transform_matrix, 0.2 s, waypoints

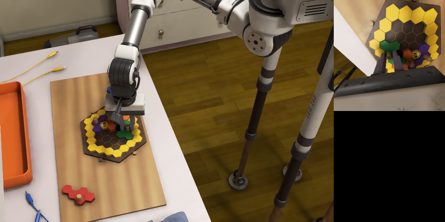R 654 26 801, 1 -1 -100, 98 -19 1, 20. Base. Camera 705 844 1766, -14 -66 -74, -98 21 0
matrix: 0.187 0.982 0.010 0.654 0.982 -0.187 -0.006 0.026 -0.004 0.011 -1.000 0.801; gripper: 0.020
base: 0.000 0.000 0.000

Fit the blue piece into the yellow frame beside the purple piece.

matrix: 0.187 0.982 0.010 0.654 0.982 -0.187 -0.006 0.026 -0.004 0.011 -1.000 0.812; gripper: 0.027
